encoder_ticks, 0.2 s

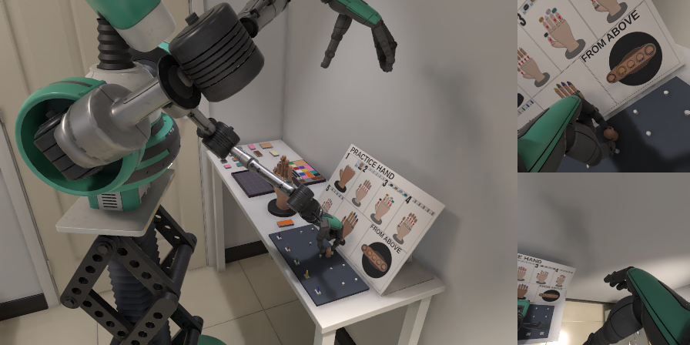R joints 123 16 -83 79 -96 95 -118, 491 13 630, 0 0 -100, 100 0 0, 96, tips 15 -12 123, 21 106 124, 4 106 125, -13 107 122, -28 104 102. L joints 31 27 -57 81 3 -70 80, 512 165 38, 0 0 -100, -89 -45 0, 13, tips 15 -27 124, 15 -67 125, 6 -43 74, -10 -40 66, -21 -39 60. Torso joints 377. Base. Camera 336 -772 792, -4 88 -47, 100 5 1
3450,2236,1107,2946,959,3129,704,96,15,-12,123,21,106,124,4,106,125,-13,107,122,-28,104,102,2399,2358,1399,2973,2080,1256,2958,13,15,-27,124,15,-67,125,6,-43,74,-10,-40,66,-21,-39,60,377,0,0,2048

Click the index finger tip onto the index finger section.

3450,2236,1107,2946,959,3129,704,96,15,-12,123,21,106,124,4,106,125,-13,107,122,-28,104,102,2399,2359,1400,2974,2080,1256,2958,5,15,-32,124,15,-61,125,6,-43,74,-10,-40,66,-21,-39,60,377,0,0,2048
